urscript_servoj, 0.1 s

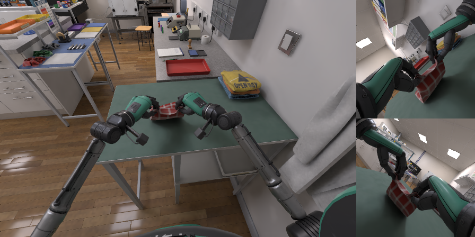R joints 6 21 -15 113 45 -35 -21, 525 -81 1019, 53 36 -77, 63 44 64, 0, tips 16 43 123, 22 55 125, 4 54 124, -13 49 122, -28 51 109. L joints 11 20 -25 112 30 -34 -7, 524 21 1023, 53 -37 -77, -62 44 -64, 0, tips 16 -42 123, 22 -57 125, 5 -56 125, -13 -51 122, -28 -54 109. Torso joints 364. Base. Head -8 45. Camera 92 -11 1422, 68 -10 -73, -14 -99 0
servoj([0.1015, 0.3736, -0.2569, 1.9665, 0.7775, -0.6155, -0.3631]) # right
rq_move(255) # right
set_thumb([0.016, 0.043, 0.123]) # right
set_index([0.022, 0.055, 0.125]) # right
set_middle([0.004, 0.054, 0.124]) # right
set_ring([-0.013, 0.049, 0.122]) # right
set_little([-0.028, 0.051, 0.109]) # right
servoj([0.1884, 0.3444, -0.4321, 1.9472, 0.5229, -0.5852, -0.1147]) # left
rq_move(255) # left
set_thumb([0.016, -0.042, 0.123]) # left
set_index([0.022, -0.057, 0.125]) # left
set_middle([0.005, -0.056, 0.125]) # left
set_ring([-0.013, -0.051, 0.122]) # left
set_little([-0.028, -0.054, 0.109]) # left
set_torso([0.364])
set_base([0.000, 0.000, 0.0000])
set_head([-0.1398, 0.7848])

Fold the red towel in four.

servoj([0.0300, 0.3728, -0.2445, 2.0022, 0.7797, -0.5937, -0.3918]) # right
set_thumb([0.019, 0.066, 0.112]) # right
set_index([0.020, 0.040, 0.119]) # right
set_middle([0.004, 0.049, 0.122]) # right
servoj([0.1219, 0.3559, -0.4307, 1.9830, 0.5011, -0.5563, -0.1155]) # left
set_thumb([0.018, -0.065, 0.112]) # left
set_index([0.021, -0.044, 0.119]) # left
set_middle([0.005, -0.048, 0.121]) # left
